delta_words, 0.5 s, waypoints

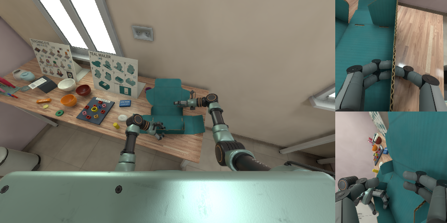R 54 621 458, -91 38 18, 42 79 45, 45, tips 0 -31 129, 12 30 131, -12 31 130. L -24 722 291, 68 73 2, 2 1 -100, 0, tips 0 10 129, 12 -5 130, -12 -5 130. Base. Head 0 57. Camera 739, 0 84 54, 100 0 0

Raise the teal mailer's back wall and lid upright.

R right 3 up 1 near 59 tipnear 10 cw 1 tipleft 6 close 1i500499500m500498499 L right 3 down 11 near 1 tipnear 1 tipright 3t500484489i500512492m500511492 B500500500
